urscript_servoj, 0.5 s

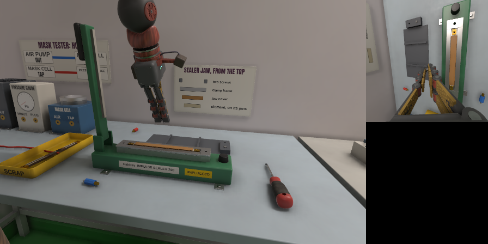R joints 29 1 42 100 9 13 -115, 543 -276 146, 36 -16 -92, -90 18 -39, 7. Torso joints 268. Base. Camera -34 -313 296, 96 -4 -29, -4 -100 3
servoj([0.5127, 0.0245, 0.7284, 1.7479, 0.1643, 0.2317, -2.0158])
rq_move(242)
set_torso([0.268])
set_base([0.000, 0.000, 0.0000])

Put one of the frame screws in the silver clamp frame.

servoj([0.3757, 0.1202, 0.6533, 1.7299, 0.0753, 0.5974, -1.7844])
rq_move(255)
set_base([0.000, 0.000, 0.0001])
